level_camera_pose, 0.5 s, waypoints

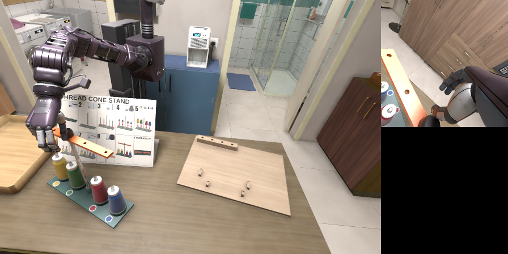R -319 374 388, 1 100 -1, 0 -1 -100, 30, tips 16 22 104, 20 64 105, 5 64 105, -9 34 55, -18 32 50. Base. Camera 1516, 5 61 79, 100 -7 0
R420594347501600499500499400030t500500500i500500500m500500500r500500500l500500500 B500500500

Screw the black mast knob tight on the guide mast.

R418594354501600499501499400038t494492501l500500499 B501500500
